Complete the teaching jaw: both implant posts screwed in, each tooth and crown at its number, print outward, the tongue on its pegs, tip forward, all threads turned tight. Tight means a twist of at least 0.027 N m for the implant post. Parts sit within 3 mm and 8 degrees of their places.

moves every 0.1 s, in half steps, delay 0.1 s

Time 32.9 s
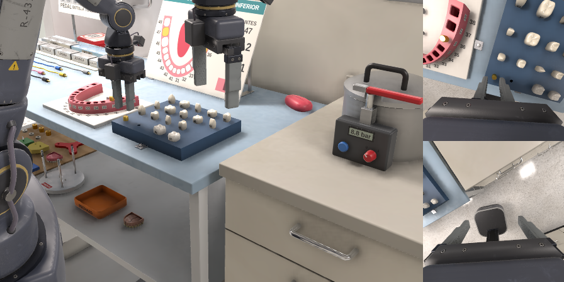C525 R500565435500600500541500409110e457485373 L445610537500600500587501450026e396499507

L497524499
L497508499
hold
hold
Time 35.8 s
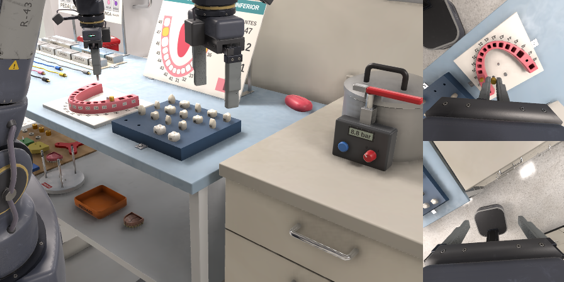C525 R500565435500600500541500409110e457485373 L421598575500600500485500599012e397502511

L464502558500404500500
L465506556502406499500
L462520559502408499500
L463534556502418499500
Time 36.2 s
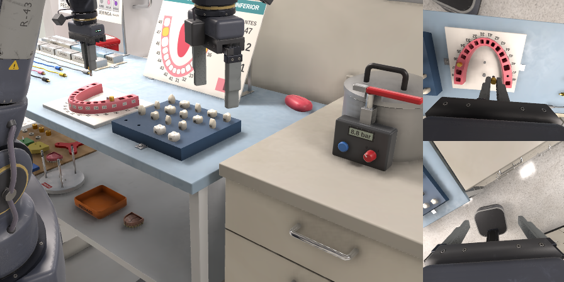C525 R500565435500600501541501409110e457485373 L413599588500600500426500567012e401510517

L473544542500444500500
L485544523500472500500
L494528507
hold
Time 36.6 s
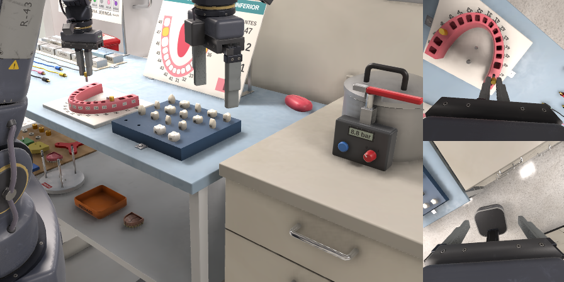C525 R500565436500600500541500409110e457485373 L407607598500600500403500523012e402521525

hold
hold
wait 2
L501502497
L501506497
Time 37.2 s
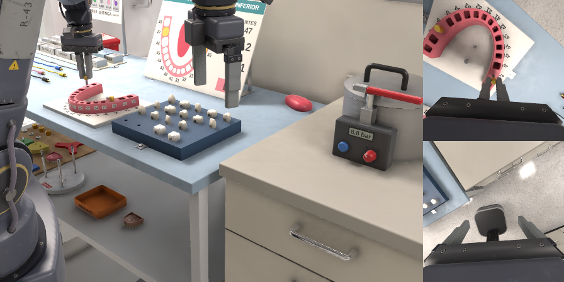C525 R500565435500600500541500409110e457485373 L406609599500600500403500522012e402522525

L501508497
L499508496
L499508496
L499508498
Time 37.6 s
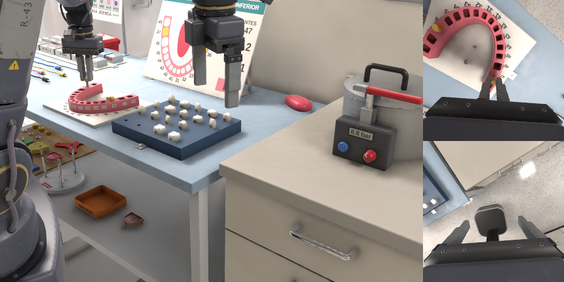C525 R500565436500600500541500409110e457485373 L407611598500600500403500523012e402522526

L499508498
L499506498
L499504496
hold
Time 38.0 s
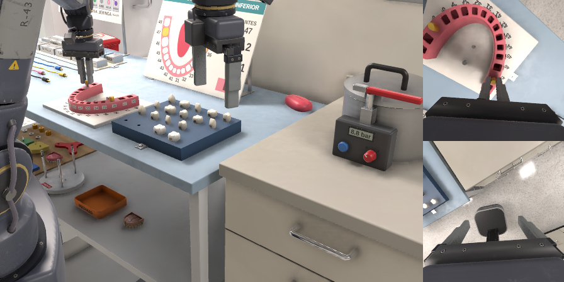C525 R500565436500600500541500409110e457485373 L407613599500600500403500523012e403523526

hold
L500500496500546500500
L500500496500592500500
L499500496500616500500
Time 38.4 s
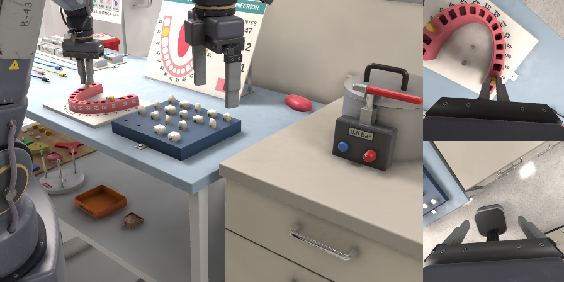C525 R500565436500600500541500409110e457485373 L407613599500600500403500525012e402523526

L499500496500618500500
L499500496500618500500
L499500496500618500500
L499500496500618500500
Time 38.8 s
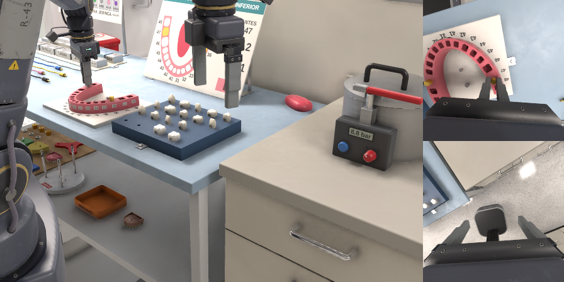C525 R500565435500600500541500409110e457485373 L407613599500600500460500591012e398522527

L499500496500618500500
L499498496500620500500
L499498496500616500500
L499498496500618500500
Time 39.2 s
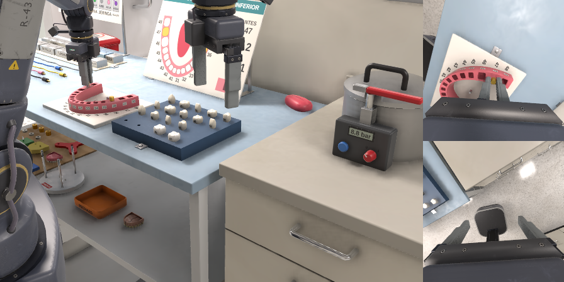C525 R500565435500600500541500409110e457485373 L407613598500600500541500591012e393521528

L499498496500616500500
L499498498500618500500e473504508
L499498498500616500500
L499498498502616499500
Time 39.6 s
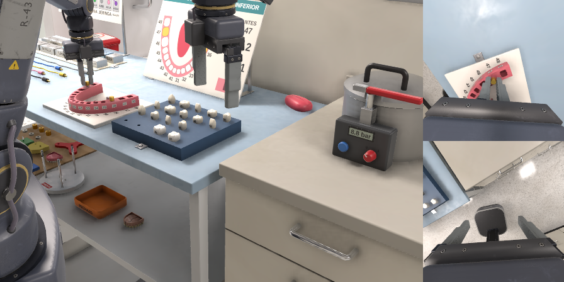C525 R500565436500600500541500409110e457485373 L407614598500600500592500540012e388522530

L499498498502616499500
L499498498500616500500
L499498498500614500500
L499498498502616499500
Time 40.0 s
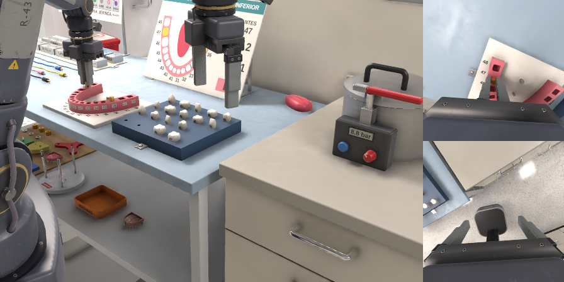C525 R500565435500600500541500409110e457485373 L407614598500600500587500450012e383522531

L501498497502616499500
L501498497500618500500
L501498497500616500500
L501498497500616500500
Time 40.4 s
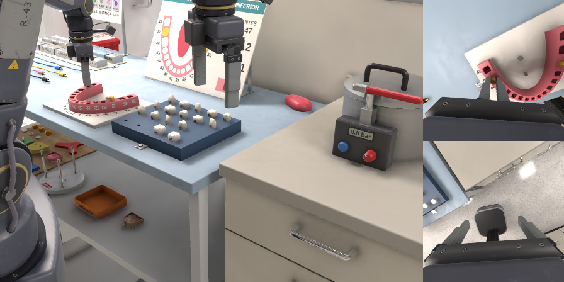C525 R500565436500600500541500409110e457485373 L407614598500600500531500405012e379523532

L501498497500618500500
L500498496500616500500
L500498496502616499500
L500498496500616500500
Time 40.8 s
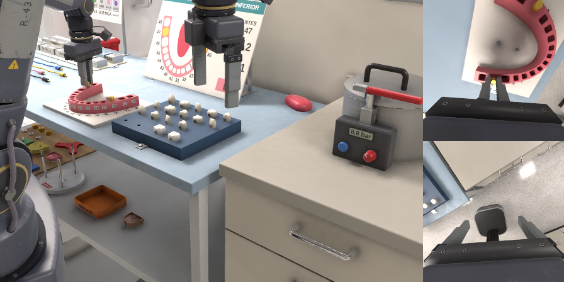C525 R500565436500600500541500409110e457485373 L407614599500600500442500418012e376525533

L500498496500616500500
L500498496500618500500
L500498496500610500510
L500498496498574501508e484514504
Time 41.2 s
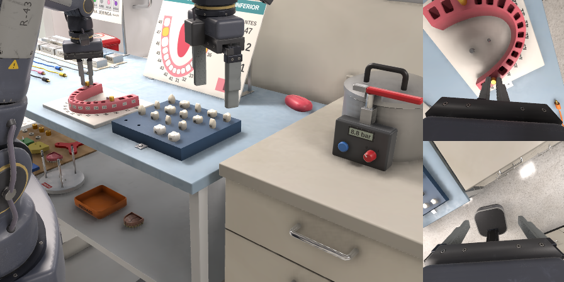C525 R500565436500600500541500409110e457485373 L407614599500600501401500487012e372526533

hold
L499498496499504498500
hold
hold
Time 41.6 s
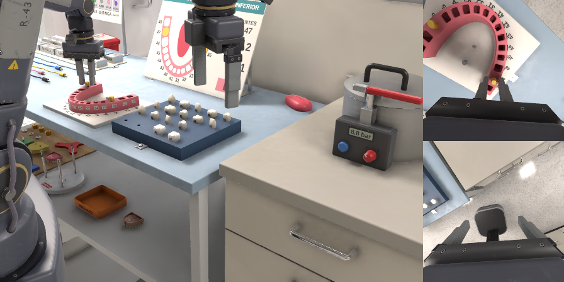C525 R500565435500600500541500409110e457485373 L407614598500600500402500520022e370528534

hold
hold
hold
hold
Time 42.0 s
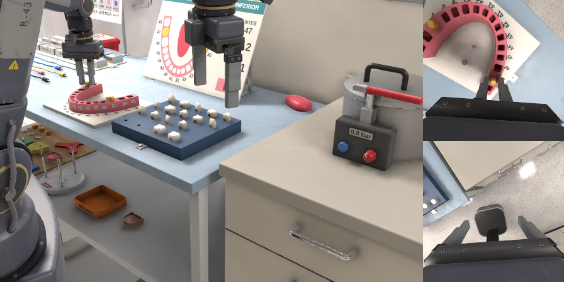C525 R500565435500600500541500409110e457485373 L407614598500600500402500520021e370528534

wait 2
L501498497500454500500
L501498497500408500500
L501496497500386500500
L497496497500380500500
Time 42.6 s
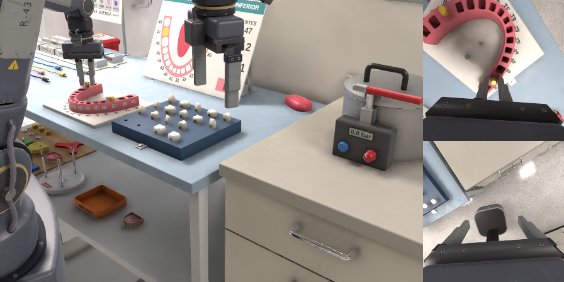C525 R500565435500600500541500409110e457485373 L407614598500600500401500490020e372527534

L499496496500380500500
L499498498500382500500
L501498497500384500500
L499498498500384500500
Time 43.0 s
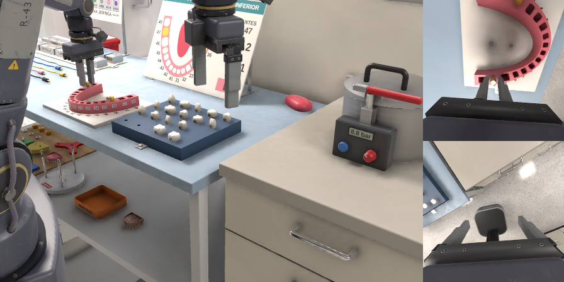C525 R500565435500600500541500409110e457485373 L407614598500600500434500425020e375525533

L499496496500384500500
L499498498500386500500
L499498498500384500500
L499498498500384500500
